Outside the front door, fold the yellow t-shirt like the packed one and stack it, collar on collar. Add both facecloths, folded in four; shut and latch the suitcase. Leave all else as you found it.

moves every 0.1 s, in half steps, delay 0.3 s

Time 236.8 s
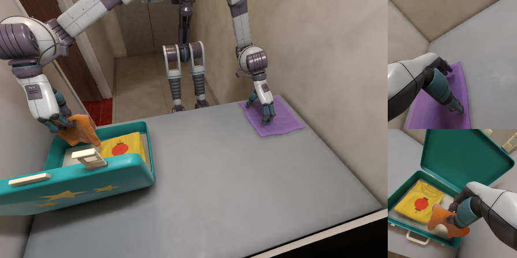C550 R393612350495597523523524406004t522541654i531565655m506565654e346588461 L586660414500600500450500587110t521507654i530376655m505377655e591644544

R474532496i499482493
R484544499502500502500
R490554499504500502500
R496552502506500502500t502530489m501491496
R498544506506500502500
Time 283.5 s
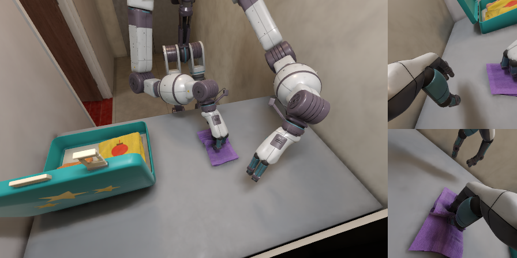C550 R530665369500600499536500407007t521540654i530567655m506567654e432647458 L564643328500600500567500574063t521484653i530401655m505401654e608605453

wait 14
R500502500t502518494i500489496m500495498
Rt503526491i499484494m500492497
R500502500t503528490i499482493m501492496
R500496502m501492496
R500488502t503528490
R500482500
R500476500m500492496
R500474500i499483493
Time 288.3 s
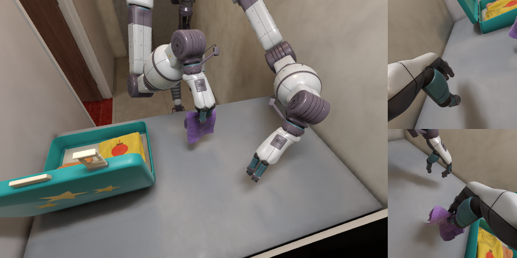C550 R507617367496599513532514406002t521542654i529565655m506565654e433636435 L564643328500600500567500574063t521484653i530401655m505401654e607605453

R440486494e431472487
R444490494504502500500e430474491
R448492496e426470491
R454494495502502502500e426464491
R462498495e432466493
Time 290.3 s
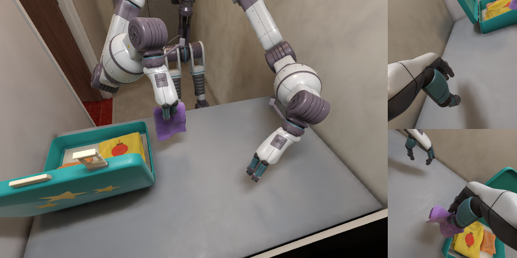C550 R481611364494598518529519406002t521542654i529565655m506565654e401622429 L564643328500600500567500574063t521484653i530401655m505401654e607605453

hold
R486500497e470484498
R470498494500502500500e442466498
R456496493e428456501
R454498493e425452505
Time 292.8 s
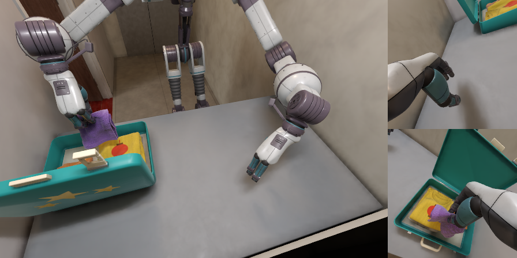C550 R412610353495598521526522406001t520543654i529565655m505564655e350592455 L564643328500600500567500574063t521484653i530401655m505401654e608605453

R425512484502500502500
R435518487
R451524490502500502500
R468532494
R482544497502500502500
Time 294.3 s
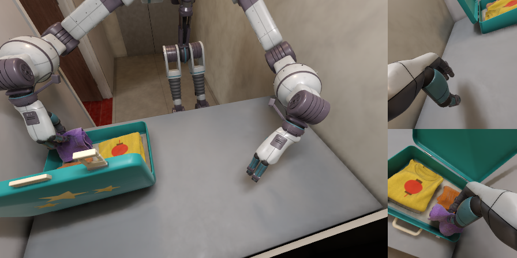C550 R382633350491595531525532409001t521543654i530564655m505563654e348593463 L564644328500600500567500574063t521484653i530401655m505401654e608605453

hold
hold
hold
hold
hold
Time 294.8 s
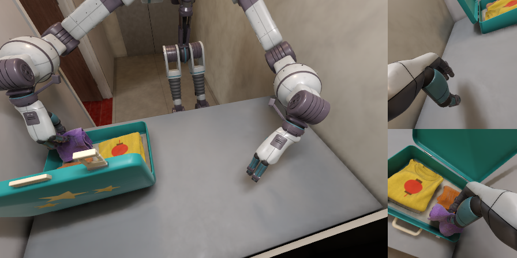C550 R382633350491595531525532409001t521543654i530564655m505563654e348593463 L564644328500600500567500574063t521484653i530401655m505401654e608605453

hold
hold
hold
hold
hold
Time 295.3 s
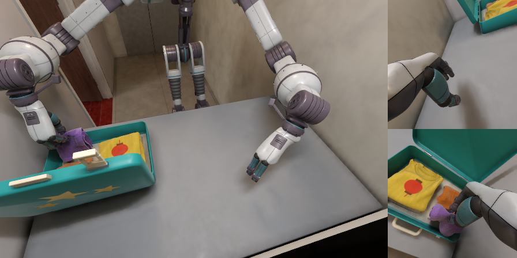C550 R382633350491595531525532409001t521543654i530564655m505563654e348593463 L564643328500600500567500574063t521484653i530401655m505401654e608605453

hold
hold
hold
hold
hold
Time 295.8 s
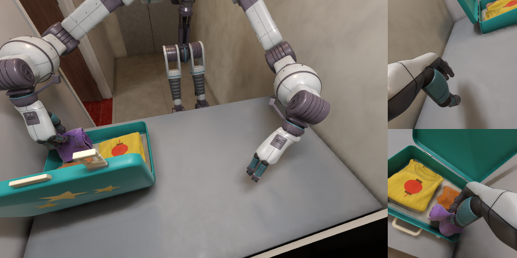C550 R382633350491595531525532409001t521543654i530564655m505563654e348593463 L564643328500600500567500574063t521484653i530401655m505401654e608605453

R500500500502500500500
R500504498
R500508496504500500500
R500510496506500500500
R500510496506500502500
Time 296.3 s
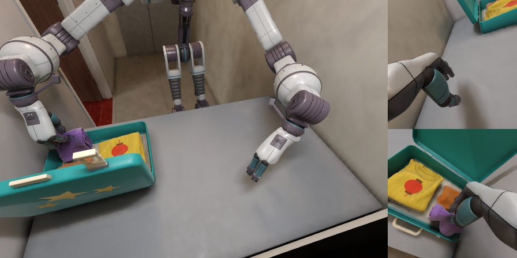C550 R382633350491594532525533409001t521543654i530564655m505563654e348593462 L564643328500600500567500574063t521484653i530401655m505401654e608605453

R500512494506498502500
R501510490506498500500
R503512488506500500500
R505514486506500502500
R505514482506500502500
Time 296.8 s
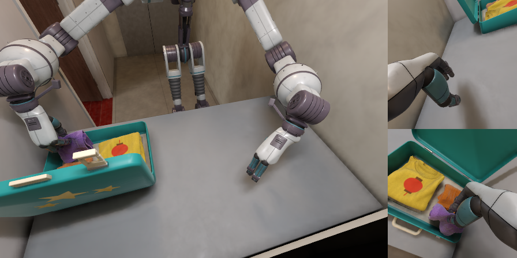C550 R382636348490592537525538411001t521543654i530564655m505563654e348591458 L564643328500600500567500574063t521484653i530401655m505401654e608605453

R506512476506500502500
R508512475506500502500
R508514473506500500500
R508514473
R508514475
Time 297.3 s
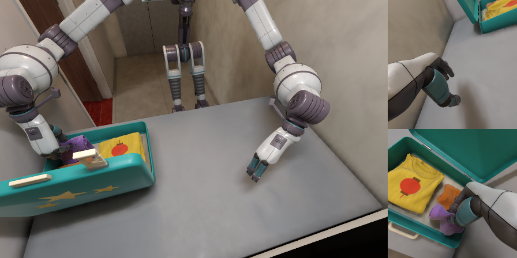C550 R383639343488590542524544413000t521543654i530564655m505563654e352591450 L564643328500600500567500574063t521484653i530401655m505401654e608605453

R508514477
R508516477
R508514475498500502500
R508516475
R508516475496500500500
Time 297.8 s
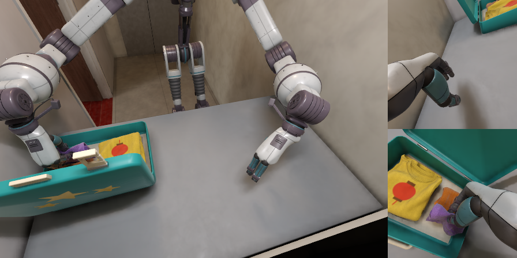C550 R385643337489589544524545414000t521543654i530564655m505563654e356593444 L564643328500600500567500574063t521484653i530401655m505401654e608605453

R508516475494500498500
R508514477494500498500
R508514477494500500500
R508514477492500499500
R508514478492500497500
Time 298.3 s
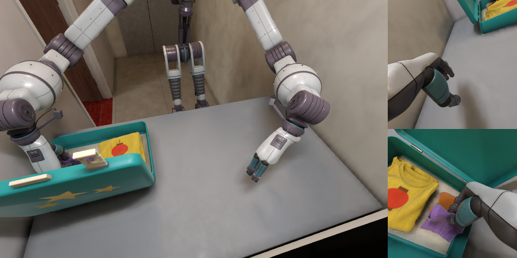C550 R387647330489590541524543413000t521543654i530564655m505563654e360596440 L564644328500600500567500574063t521484653i530401655m505401654e608605453

R505514480492500497500
R505510480492498499500
R505508482492500499500
R505508486492500497500
R503508488492500497500
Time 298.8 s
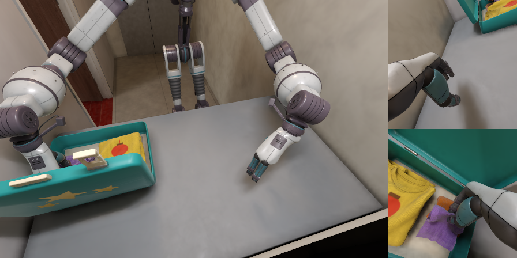C550 R389651323490593535525536410000t521543654i530564655m505563654e364599437 L564643328500600500567500574063t521484653i530401655m505401654e608605453

R503506488492500497500
R503504490492500497500
R503504492492500499500
R501504492494500500500
R500502494496500498500
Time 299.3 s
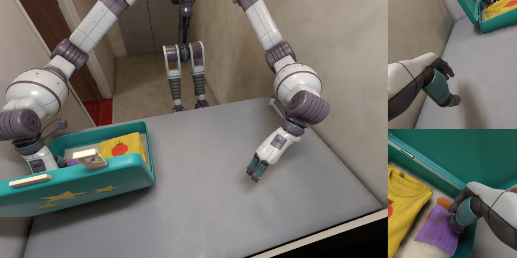C550 R391653320493596529526530408000t521543654i530564655m505563654e365601438 L564643328500600500567500574063t521484653i530401655m505401654e608605453

R500500496
R500500498498500500500
hold
hold
R500500500496500500500
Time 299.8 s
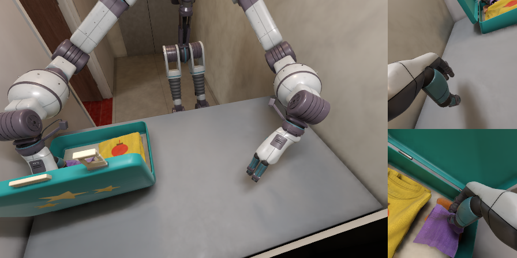C550 R391653318493597525526526407000t521543654i530564655m505563654e365602439 L564643328500600500567500574063t521484653i530401655m505401654e608605453

R500500500492500497500t502517494i499493496m501501498
R500500500490500497500t501496499i500513500m500512500
R500500500488500497500t501482499i500523500m500526500
R500500500484500497500t501478500i500525499
R502500502484500495500t500481500i500519499
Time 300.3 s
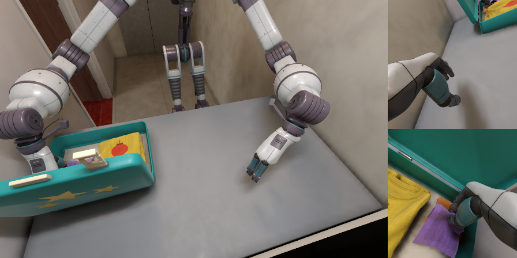C550 R391653318494597522526522406001t521544653i530566655m506566654e365602440 L564644328500600500567500574063t521484653i530401655m505401654e608605453

R500498502482500495500t500492500i500509499m500508500
R500496502482500495500t500499500i500502500m500504500
R500494502484500495500m500502500
R500492502484500495500
R500492502484500497500
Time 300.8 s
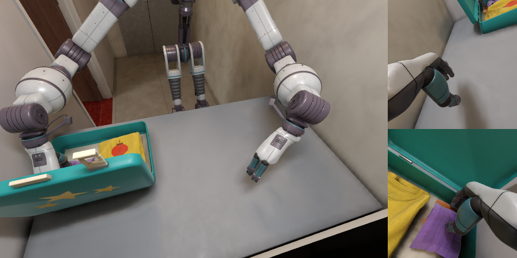C550 R391653317498600507527507404049t521522653i530593654m505591655e362605448 L564643328500600500567500574063t521484653i530401655m505401654e608605453

R500492502486500497500
R498490500488500497500
R500494502490500497500
R500496502494500498500
hold
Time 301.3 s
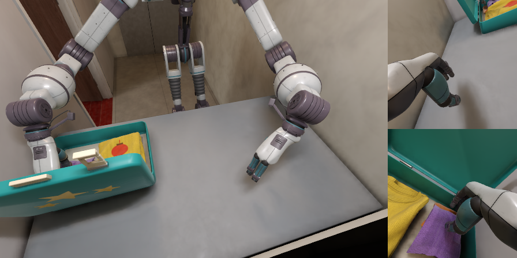C550 R391650317502600493527492404048t522524653i530592654m505592655e361608457 L564643328500600500567500574063t521484653i530401655m505401654e608605453

hold
R502480500498500500500
R504458504494500498500
R505440510492500497500
R509438517494500498500
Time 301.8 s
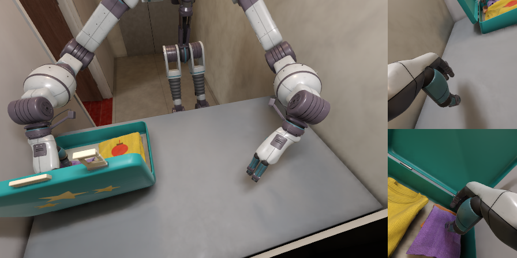C550 R391650318503599490527489404048t522524653i530592654m505592655e361609459 L564644328500600500567500574063t521484653i530401655m505401654e608605453

R511442521496500498500
R511454521496500498500
R507476513
hold
R500500500
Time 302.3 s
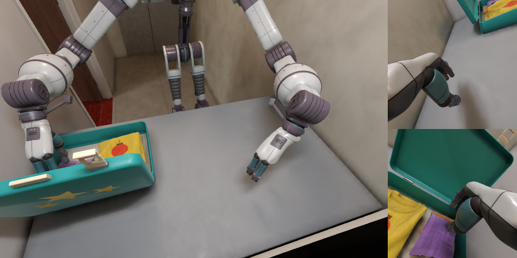C550 R393634321505599484526483405048t522524653i530592654m505592655e357607462 L564643328500600500567500574063t521484653i530401655m505401654e608605453

hold
R500496500t500502500i500499500m500498500
R504480500502500502500t500504500i500496500m500496500
R510462501504500502500t500506500i500497500m500498500
R514446501506498502500t499500500i500500501m500499500
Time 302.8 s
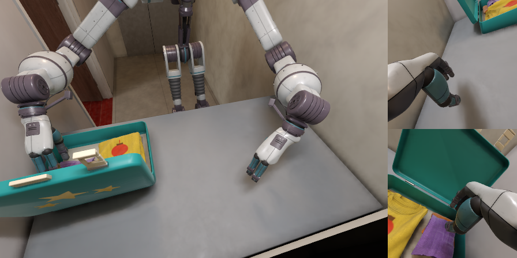C550 R394632322505599484526483405048t522524653i530592654m505592655e357606464 L564644328500600500567500574063t521484653i530401655m505401654e608605453

R518438499508498503500t500499500i500501500m500499500e490470467
R520428497510500503500t500507499i500495499m500496499
R522424496510500503500t500501500i500498500m500499500
R522418496510500503500t500503500i500497500m500499500
R525416494512498503500t500497501i500501501m500501501
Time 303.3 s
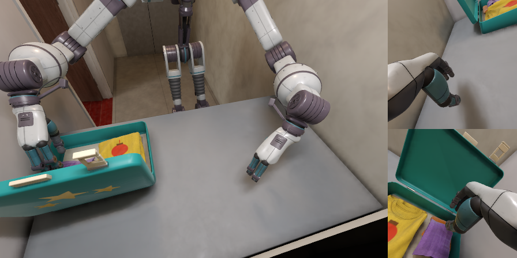C550 R397620322503599488527488405043t521527653i530590655m506589655e354601459 L564643328500600500567500574063t521484653i530401655m505401654e608605453

R529414490512498503500m500501500
R529414486512500503500t500498500i500501500
R529420482512500503500e496426440
R528426478510500503500e502430440
R526432474510500503500
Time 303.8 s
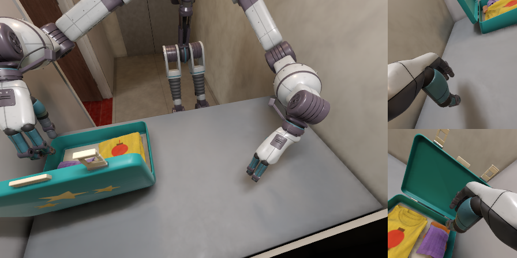C550 R404598321500600498528498404039t521528653i530588655m505588655e352587445 L564643328500600500567500574063t521484653i530401655m505401654e608605453

R530438472510500501500
R530438468508500501500
R530440468506500502500
R528448470506500502500
R524456474506500502500
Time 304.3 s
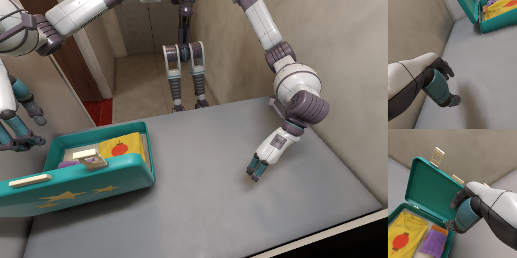C550 R412577314498600509528509404040t521528653i530588655m505589654e359573423 L564644328500600500567500574063t521484653i530401655m505401654e607605453

R517470481504500502500
R509486491
hold
R498500502500500500500
hold
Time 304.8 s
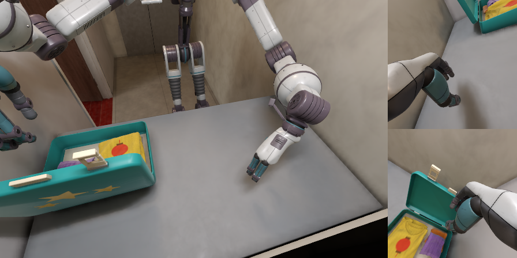C550 R418567309496599513527514405040t521528653i530588655m505589654e369570412 L564644328500600500567500574063t521484653i530401655m505401654e608605453

hold
R502500498
R506500496 B499499499
R512500495 B498497498
R518500495500498500500 B497495497
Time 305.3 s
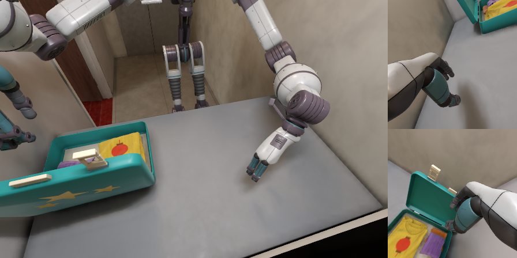C550 R417567309496599513527514405040t521528653i530588655m505589654e368570412 L564643328500600500567500574063t521484653i530401655m505401654e608605453

R523500494 B496493497
R529502492 B495492496
R535502491500498500500 B494490495
R541500489 B494489494
R545500489500498500500 B493489494
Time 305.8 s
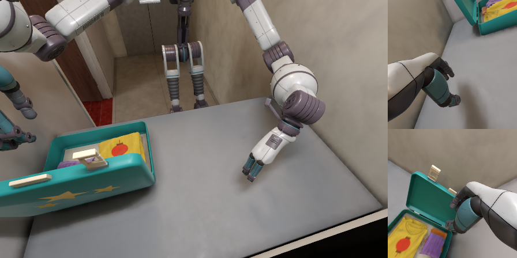C550 R417567309496599513527514405040t521528653i530588655m505589654e368570411 L559643328500600500568500573063t521484653i530401655m505401654e604605453

R545500487500498500500 B492488494
R551498488500496500500 B492487493
R551498488 B492486493
R551502486500498498500 B492486493
R551502484498496498500 B491486493
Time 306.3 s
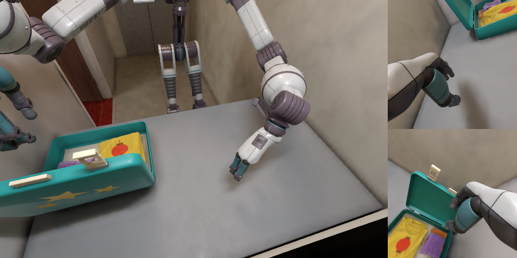C550 R417567309495599514527514405040t521528653i530588655m505589654e366571409 L548644329500600500570500572063t521484653i530401655m505401654e597605452

R553502486498496500500 B491487492
R551498488 B492487493
R549498488500498500500 B492487493
R547502487 B493488494
R541502487500498500500 B493489494
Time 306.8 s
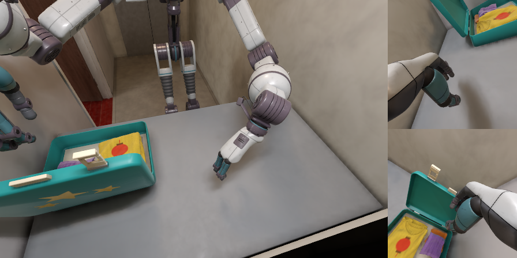C550 R417567309496599513527514405040t521528653i530588655m505589654e364572408 L534644329500600500572500570063t521484653i530401655m505401654e586605451

R539498489 B494490495
R535500493500498500500 B495491495
R529500494500498500500 B496493496
R521500493500498500500 B496495497
R514500495 B497496498
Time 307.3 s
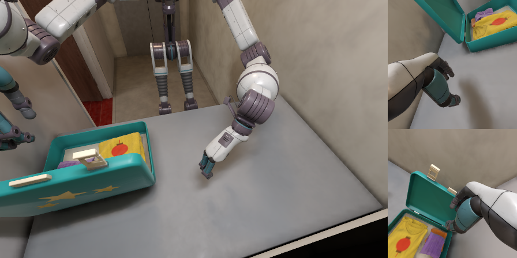C550 R417567309496599514527514405040t521528653i530588655m505589654e363572408 L523643330500600500573500568063t521484653i530401655m505401654e578605451

R510498497
hold
hold
R502502500
hold
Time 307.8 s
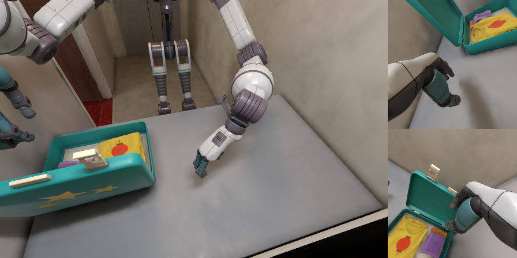C550 R417567309496599514527514405040t521528653i530588655m505589654e362571407 L519643331500600500574500568063t521484653i530401655m505401654e574605451

hold
R505494488502500500500
R514488475504500500500
R521484463506500502500
R521486455506500502500
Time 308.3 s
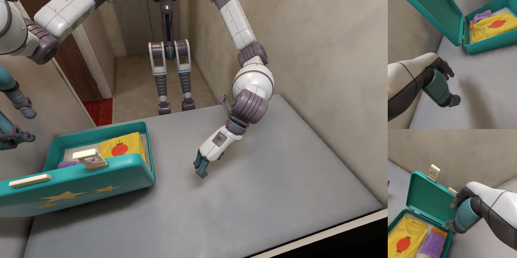C550 R417567308496599514527515405040t521528653i530588655m505589654e363571407 L519643331500600500574500568063t521484653i530401655m505401654e574605451

R524488452508500503500
R524490448508500503500
R524494442506500502500
R526498440504500502500
R524504442502500502500
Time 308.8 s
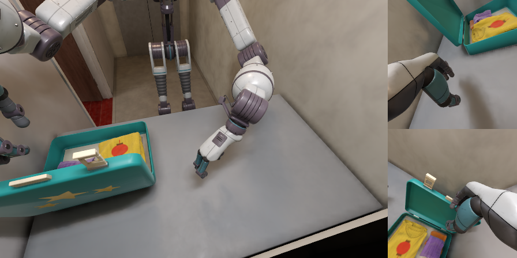C550 R423563297495597522527522406040t521528653i530588655m505589654e377561398 L519643331500600500574500568063t521484653i530401655m505401654e574605451

R522508447502500502500
R513524463
R508538477
R501544492
R498534502
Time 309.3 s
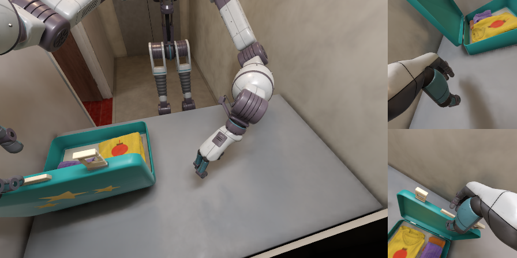C550 R429565283493596526527527407040t521528653i530588655m505589654e392550391 L519643331500600500574500568063t521484653i530401655m505401654e574605451

R496518504
hold
hold
R502500500
hold
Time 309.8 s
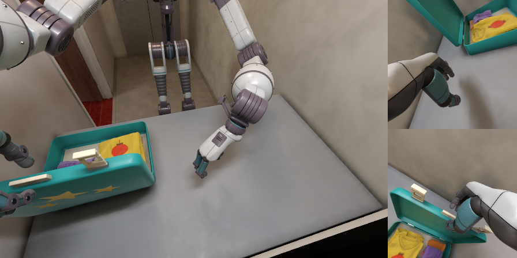C550 R428573282493597525526526407040t521528653i530588655m505589654e391555392 L519643331500600500574500568063t521484653i530401655m505401654e574605451

hold
Rt500503500i500496500m500497500
R500502502t500507500i500493500m500493500
Rt500510500i500490500m500490500
R500504500t500510500i500495500m500490500
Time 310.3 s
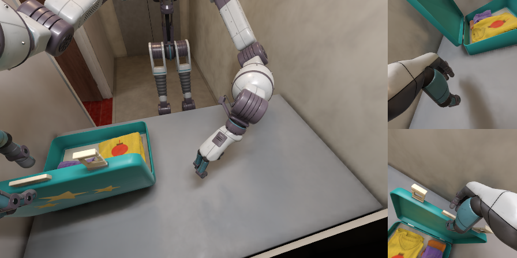C550 R429573282493597525526526407040t521528653i530588655m505589654e391555392 L519644331500600500574500568063t521484653i530401655m505401654e574605451

R498502500t500503500i500495500m500495500
R500504500t500503500i500496500m500497500
R500504502t500501500i500497500
Rt501508498i500494498m500497499
Rt500501500i500499500m500499500
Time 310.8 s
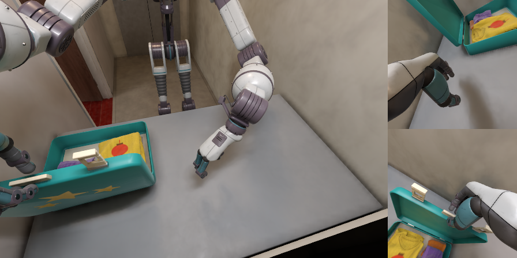C550 R429574282493597525526526407019t521538653i530578655m506577654e391555392 L519643331500600500574500568063t521484653i530401655m505401654e574605451

Rt500503499i500497499m500499499
Rt500506498i500496499m500498499
Rt499499500i500501500m501500500
R500502500t499497501i500503501m500501501
Ri500504501
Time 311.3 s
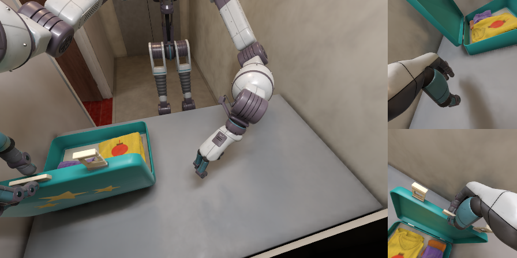C550 R429574283493597525526526407010t522543652i530573654m506575654e391556392 L519643331500600500574500568063t521484653i530401655m505401654e574605451

R500502500
R500504500
hold
R498504502i500499500
hold
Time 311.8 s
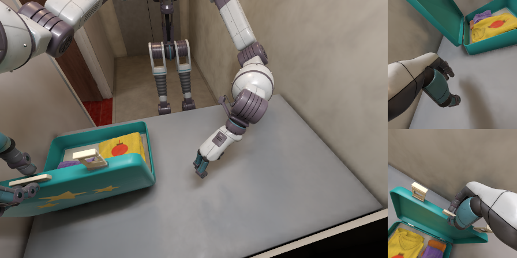C550 R429574283493597525526526407015t521540653i530576655m506576654e391556392 L519643331500600500574500568063t521484653i530401655m505401654e574605451

R500504502
R500504500
R500504500
R500504500
R500504502
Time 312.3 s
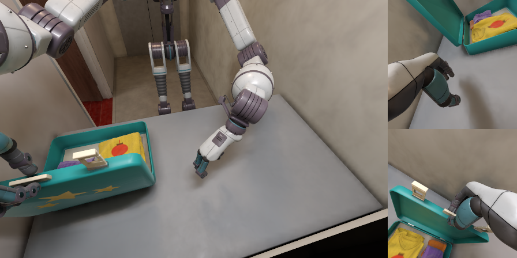C550 R428575283493597525526526407015t521540653i530575655m506575654e390557393 L519643331500600500574500568063t521484653i530401655m505401654e574605451

R500500500
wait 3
Rm501501501
hold
Ri500499500m500500501
Rt500504500i500496500m500496500
Ri500495500m499495500
Rt500504500i500495500m500494499
Rt500504500i500495500m500498500
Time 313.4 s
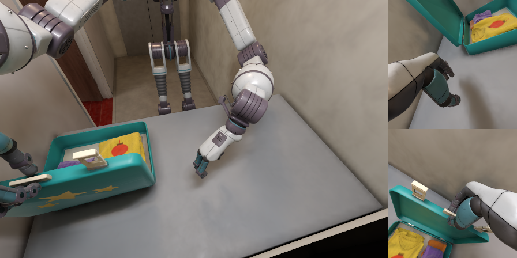C550 R428575283493597525526526407015t521540653i530575655m506576655e390557393 L519643331500600500574500568063t521484653i530401655m505401654e574605451

Rt500504500m500501500
Rt500503499i500498499m500499500
Rt501507497i500494497m500497498
Rt501512496i500491496m500494498
hold
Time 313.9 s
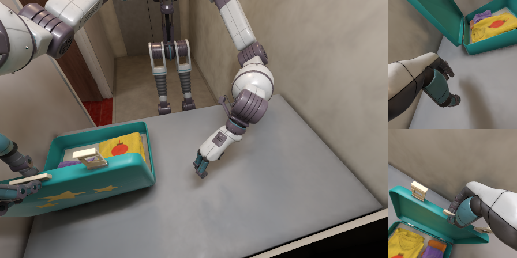C550 R429575283493597525526526407005t521545653i530570655m506572655e390557392 L519643331500600500574500568063t521484653i530401655m505401654e574605451

Rt501512496
Ri499490496
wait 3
Re516512499
Re528520498
Re530520498
